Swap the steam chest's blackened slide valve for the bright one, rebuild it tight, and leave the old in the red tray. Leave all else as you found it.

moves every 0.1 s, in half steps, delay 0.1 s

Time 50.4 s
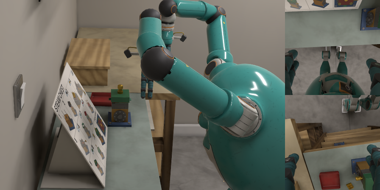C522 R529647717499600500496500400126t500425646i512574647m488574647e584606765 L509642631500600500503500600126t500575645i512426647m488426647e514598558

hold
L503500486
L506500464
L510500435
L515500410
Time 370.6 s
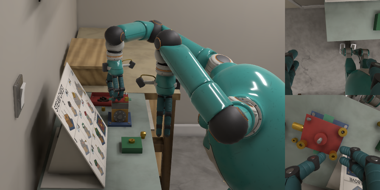C522 R479666671500600500545500411025t500479645i512522646m488521647e516619735 L521642562500600500503500600126t500575645i512426647m488426647e556618506

Re503492499
hold
hold
R493500492
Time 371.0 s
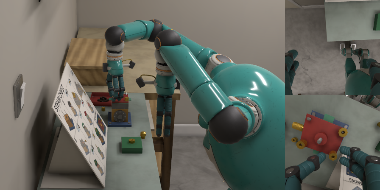C522 R479666672500600500546500411025t500479645i512522646m488521647e517618735 L521642562500600500503500600126t500575645i512426647m488426647e556618506

R487502482
R496502473
R509500471
R519498485
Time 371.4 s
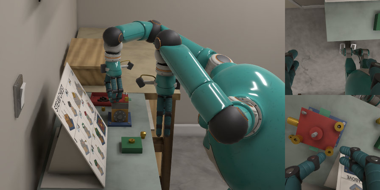C522 R478666668500600500546500411026t500478645i512522646m488521647e515618732 L521642562500600500503500600126t500575645i512426647m488426647e556618506

R527500501
R535500512t500506499
R533500515t500510498
R494500533t500512497
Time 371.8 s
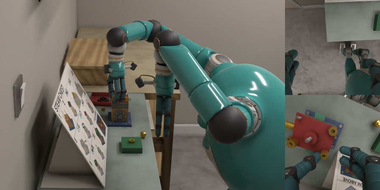C522 R482666668500600500546500411034t500470647i512522646m488521647e516618734 L520642562500600500503500600126t500575645i512426647m488426647e556618506

R451500548t500510497
R448502533t500503499
R466502504t500498501e492500486
R469500490i500495499e489494478
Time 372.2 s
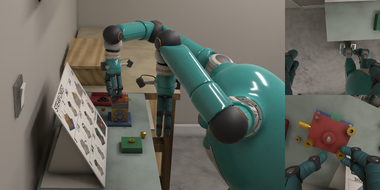C522 R477666675501600499546499411026t500482644i512526647m488523647e517619737 L521642562500600500503500600126t500575645i512426647m488426647e556618506

R472502485t500497501i500489499
R508502468i500487498
R547502451i500488498
R552498467i500496499
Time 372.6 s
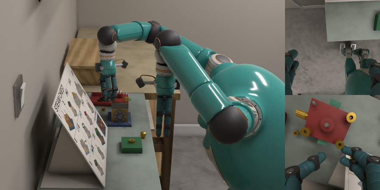C522 R474666670501600500546499411026t500478645i512522647m488521647e514619732 L520642562500600500503500600126t500575645i512426647m488426647e556618506

R537498495i500501500
R535500512i500503501
R533500518t500509498
R494500531t500511498i500502500
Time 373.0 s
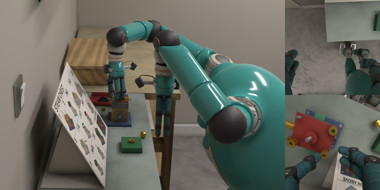C522 R482666668500600500546500411033t500470647i512519646m488521647e516618734 L520642562500600500503500600126t500575645i512426647m488426647e556618506

R451500548t500509498e508504515
R446502532t500502500
R463502505t500499500
R468502492t500497500i500495499m500497499
